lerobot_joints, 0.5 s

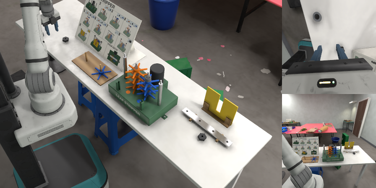R joints -68 30 106 1 43 143, 256 485 74, 0 3 -100, 97 23 0, 46. Torso joints 431. Base. Camera -46 -1087 1252, 33 57 -75, 87 -49 1
{"j1.pos": -67.6, "j2.pos": 29.6, "j3.pos": 106.0, "j4.pos": 1.4, "j5.pos": 42.7, "j6.pos": 143.4, "grip.pos": 42, "t1.pos": 430.8, "forward.pos": 0.0, "left.pos": 0.0, "turn_left.pos": 0.0}

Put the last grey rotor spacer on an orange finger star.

{"j1.pos": -75.6, "j2.pos": 39.0, "j3.pos": 91.0, "j4.pos": 0.0, "j5.pos": 50.0, "j6.pos": 145.1, "grip.pos": 42, "t1.pos": 430.8, "forward.pos": 0.2, "left.pos": 0.0, "turn_left.pos": 0.0}
